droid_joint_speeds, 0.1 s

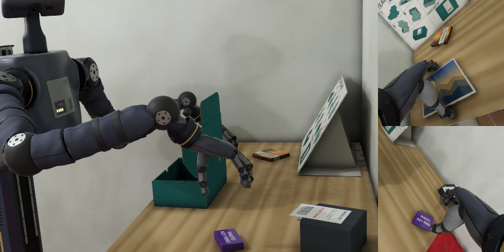R joints 62 45 -47 74 72 -62 -10, 691 -304 138, 11 6 -99, 89 45 12, 76, tips 15 1 125, 21 92 125, 4 92 125, -12 93 122, -28 94 108. L joints 3 32 23 106 36 -80 -6, 483 467 7, 1 1 -100, -100 -8 -1, 96, tips 15 23 117, 21 -117 117, 4 -117 119, -13 -118 115, -28 -114 95. Torso joints 665. Base. Camera 943 -1356 510, -29 93 -21, 96 28 -6

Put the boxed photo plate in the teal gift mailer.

[0.00, 0.00, 0.00, 0.00, 0.00, 0.00, 0.00, 0.21, 0.000, 0.000, 0.000, 0.000, 0.000, 0.000, 0.000, 0.000, 0.000, 0.000, 0.000, 0.000, 0.000, 0.000, 0.000, 0.00, 0.00, 0.00, 0.00, 0.00, 0.00, 0.00, 0.00, 0.000, -0.056, 0.030, 0.000, 0.059, 0.035, 0.000, 0.065, 0.030, 0.000, 0.055, 0.035, 0.000, 0.055, 0.040, 0.000, 0.000, 0.000, 0.00]
